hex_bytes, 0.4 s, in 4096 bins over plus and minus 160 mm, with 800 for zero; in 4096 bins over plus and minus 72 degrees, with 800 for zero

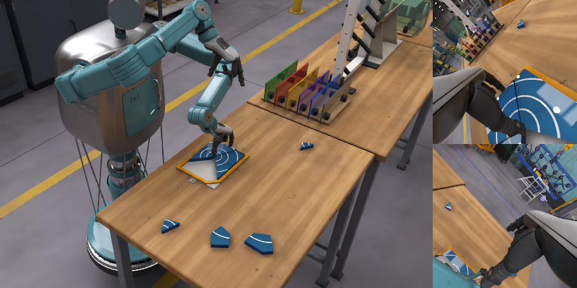R 50 656 1195, 0 100 0, 87 0 -50, 72, tips 15 -12 123, 15 106 124, 6 44 75. L 51 998 1257, 0 100 0, -70 0 -72, 51, tips 16 -2 125, 16 -91 126, 6 -45 63. Base. Camera 1028, 2 61 79, 100 -3 0

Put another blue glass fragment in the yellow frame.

8008008008008008004098008008008008008008008008008007FD82F800800800A0C800800800800800800800800800800800800
